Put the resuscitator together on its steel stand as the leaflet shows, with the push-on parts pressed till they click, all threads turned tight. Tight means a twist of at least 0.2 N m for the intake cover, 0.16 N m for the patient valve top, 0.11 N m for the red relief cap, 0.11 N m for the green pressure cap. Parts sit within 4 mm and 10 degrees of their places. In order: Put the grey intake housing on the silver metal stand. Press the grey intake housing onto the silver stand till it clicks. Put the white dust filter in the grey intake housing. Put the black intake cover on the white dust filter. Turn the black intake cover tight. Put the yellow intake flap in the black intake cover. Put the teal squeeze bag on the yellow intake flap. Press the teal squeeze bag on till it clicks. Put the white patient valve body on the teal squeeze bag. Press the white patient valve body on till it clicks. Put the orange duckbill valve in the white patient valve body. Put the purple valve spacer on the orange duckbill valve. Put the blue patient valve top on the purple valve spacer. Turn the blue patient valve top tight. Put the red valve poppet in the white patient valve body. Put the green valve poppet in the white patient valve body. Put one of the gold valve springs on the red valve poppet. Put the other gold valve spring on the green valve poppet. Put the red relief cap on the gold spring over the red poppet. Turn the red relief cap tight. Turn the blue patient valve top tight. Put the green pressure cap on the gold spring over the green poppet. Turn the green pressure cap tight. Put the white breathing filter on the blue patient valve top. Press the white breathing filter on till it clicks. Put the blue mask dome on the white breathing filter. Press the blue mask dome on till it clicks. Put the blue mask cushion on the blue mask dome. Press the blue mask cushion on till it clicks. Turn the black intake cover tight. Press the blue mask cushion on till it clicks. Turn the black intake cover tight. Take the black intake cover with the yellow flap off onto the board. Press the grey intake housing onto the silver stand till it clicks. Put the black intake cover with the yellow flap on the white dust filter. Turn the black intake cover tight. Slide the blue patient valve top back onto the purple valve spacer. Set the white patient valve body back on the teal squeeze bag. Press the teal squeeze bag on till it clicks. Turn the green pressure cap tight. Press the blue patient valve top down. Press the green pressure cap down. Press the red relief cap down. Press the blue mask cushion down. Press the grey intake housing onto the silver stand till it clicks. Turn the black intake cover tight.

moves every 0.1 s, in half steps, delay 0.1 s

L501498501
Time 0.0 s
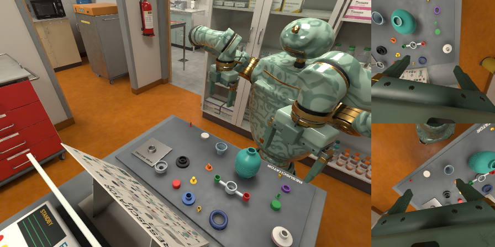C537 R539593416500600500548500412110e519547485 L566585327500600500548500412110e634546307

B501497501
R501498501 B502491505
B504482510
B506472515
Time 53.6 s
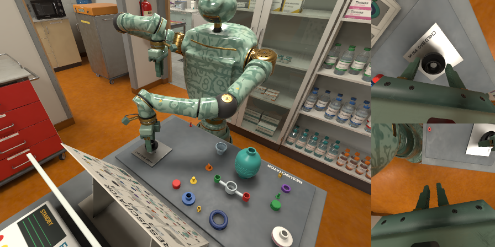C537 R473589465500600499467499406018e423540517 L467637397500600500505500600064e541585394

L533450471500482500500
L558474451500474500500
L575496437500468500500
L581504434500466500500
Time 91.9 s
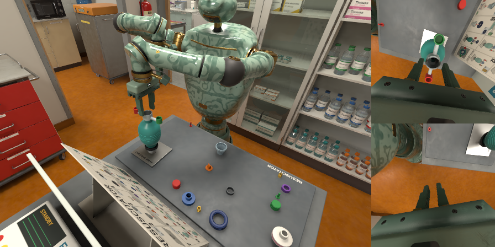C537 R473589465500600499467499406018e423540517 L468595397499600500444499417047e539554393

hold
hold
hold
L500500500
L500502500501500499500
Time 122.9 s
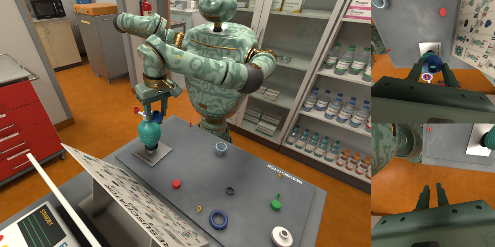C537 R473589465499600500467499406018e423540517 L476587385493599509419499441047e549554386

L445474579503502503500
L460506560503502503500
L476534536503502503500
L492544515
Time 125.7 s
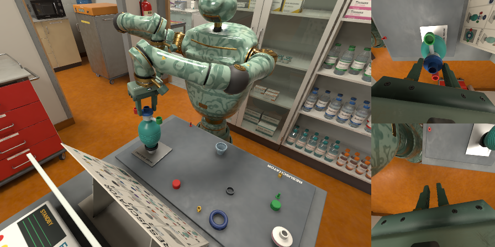C537 R473589465500600499467499406018e423540517 L467596397491599512418499442053e543559390

hold
L501498501
hold
L501500501493500496500
L501502501481500485500
L501502501479500484500
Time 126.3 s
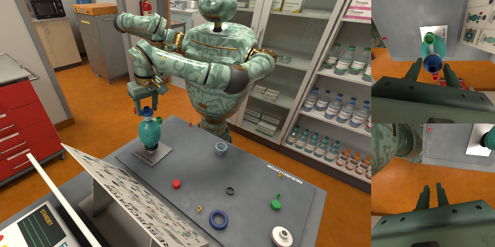C537 R473589465499600499467499406018e423540517 L468596397493599508418499442054e541557391

L500500503486500491500
L500500500
L501500499
hold
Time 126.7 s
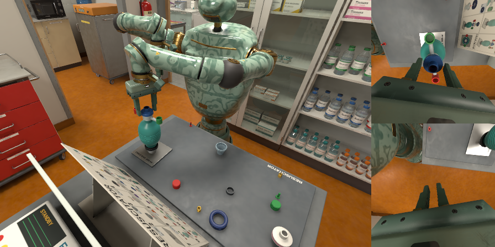C537 R473589465499600499467499406018e423540517 L467596397499600500418499442054e539556393

hold
hold
hold
L501500501501458499500
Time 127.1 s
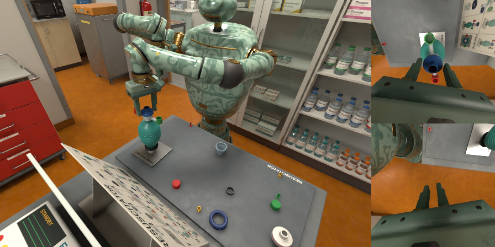C537 R473589465500600499467499406018e423540517 L467596397499600500418499442054e539556393

L501500501501416499500
L501498501500396500500
L501498501499392501500
L501498501500394500500
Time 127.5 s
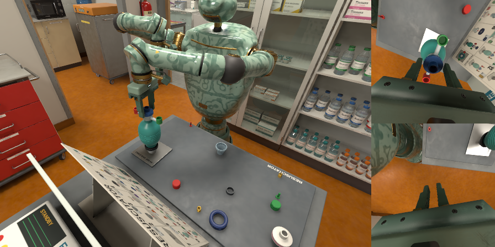C537 R473589465500600499467499406018e423540517 L468596398500600500473500404054e540550394

L500498500500394500500
L501498501501394501500
L501498501501394501500
L501498501500396500500
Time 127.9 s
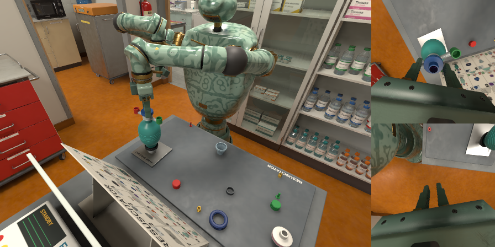C537 R473589465500600499467499406018e423540517 L468596397499600500547500412054e541544395

L501500501500402500500e498466516
L501500501500436500500
L501498501
hold
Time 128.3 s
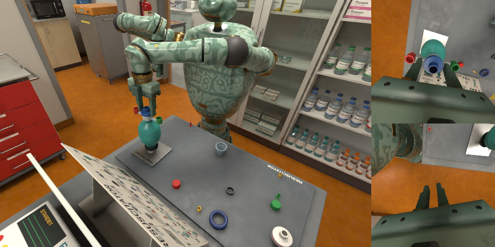C537 R473589465500600499467499406018e423540517 L468597398500600500582500443054e541539397

hold
L500500500500500500500
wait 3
L501498501500500500497
L503498500
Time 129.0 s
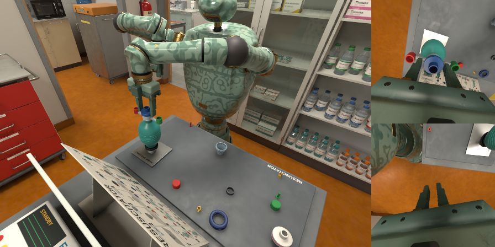C537 R473589465500600499467499406018e423540517 L468597398500600500582500443050e540540397

L501498499500500500497
hold
L501500501500500500497
hold
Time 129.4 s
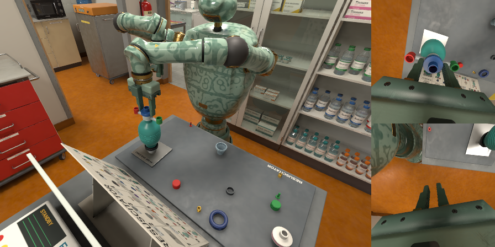C537 R473589465500600499467499406018e423540517 L468597397500600500582500443046e541540397

hold
hold
L501500501500528500500
L501500501500558500496
L500500500500586500509
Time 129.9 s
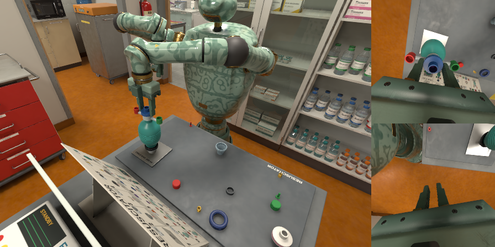C537 R473589465500600499467499406018e423540517 L468597397500600500574500433046e541541396

L500500500500602500500
L501500501500612500500
L501500501499614499500
L501500501499614499500
